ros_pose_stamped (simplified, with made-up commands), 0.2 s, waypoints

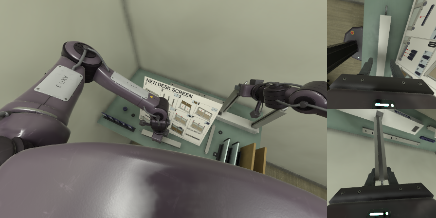R 559 -284 293, 71 10 -70, -14 99 0, 30. L 315 67 71, 0 0 -100, 99 -16 0, 50. Base. Camera 120 10 771, 47 9 -88, 19 -98 0
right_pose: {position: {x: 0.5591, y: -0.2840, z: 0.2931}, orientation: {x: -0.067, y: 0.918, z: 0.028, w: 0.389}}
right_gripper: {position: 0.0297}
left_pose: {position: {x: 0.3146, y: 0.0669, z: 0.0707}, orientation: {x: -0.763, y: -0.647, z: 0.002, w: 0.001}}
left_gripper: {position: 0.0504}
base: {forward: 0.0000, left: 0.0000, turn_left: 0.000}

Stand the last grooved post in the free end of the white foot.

right_pose: {position: {x: 0.5590, y: -0.2813, z: 0.2928}, orientation: {x: -0.178, y: 0.902, z: 0.079, w: 0.386}}
right_gripper: {position: 0.0000}
left_pose: {position: {x: 0.3148, y: 0.0670, z: 0.0707}, orientation: {x: -0.763, y: -0.647, z: 0.002, w: 0.001}}
base: {forward: 0.0001, left: -0.0001, turn_left: 0.000}
